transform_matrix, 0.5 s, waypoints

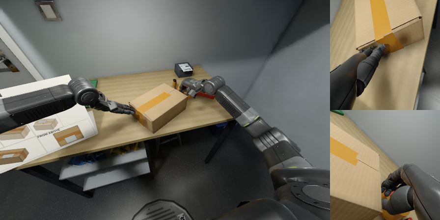R 619 -308 87, 33 10 -94, 90 27 35, 11, tips 15 32 126, 21 57 125, 4 57 126, -12 57 122, -28 60 109. L 498 74 88, -18 17 -97, -69 69 25, 30, tips 55 -104 75, 27 -144 97, 4 -153 101, -18 -145 97, -40 -123 85. Base. Head -17 43. Camera 97 -25 549, 66 -22 -72, -30 -95 2
right matrix: -0.288 0.898 0.332 0.619 0.958 0.269 0.102 -0.308 0.002 0.347 -0.938 0.087; gripper: 0.011; thumb: 0.015 0.032 0.126; index: 0.021 0.057 0.125; middle: 0.004 0.057 0.126; ring: -0.012 0.057 0.122; little: -0.028 0.060 0.109
left matrix: -0.706 -0.685 -0.179 0.498 -0.708 0.685 0.169 0.074 0.007 0.246 -0.969 0.088; gripper: 0.030; thumb: 0.055 -0.104 0.075; index: 0.027 -0.144 0.097; middle: 0.004 -0.153 0.101; ring: -0.018 -0.145 0.097; little: -0.040 -0.123 0.085
base: 0.000 0.000 0.000
head: -0.302 0.757

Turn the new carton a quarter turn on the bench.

right matrix: -0.461 0.790 0.404 0.566 0.887 0.408 0.216 -0.304 0.005 0.458 -0.889 0.086; gripper: 0.006; thumb: 0.015 0.036 0.125; ring: -0.012 0.058 0.122; little: -0.027 0.060 0.109
left matrix: -0.791 -0.593 -0.148 0.584 -0.612 0.769 0.187 0.079 0.003 0.239 -0.971 0.088; middle: 0.004 -0.155 0.099; ring: -0.017 -0.145 0.097; little: -0.040 -0.123 0.086
base: 0.000 0.000 -0.001
head: -0.301 0.757
